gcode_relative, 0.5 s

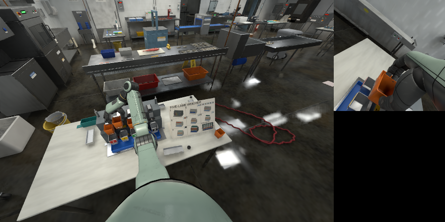R 596 370 293, -4 11 -99, -38 92 12, 50, tips 20 21 149, 31 90 150, 8 90 150, -13 51 67. Base. Head 3 45. Camera 112 4 881, 71 3 -71, 5 -100 0

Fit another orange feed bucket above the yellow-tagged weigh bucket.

G91 G1 X0.6 Y-4.9 Z-23.1 A-0.7 B0.1 C0.0 S34.9
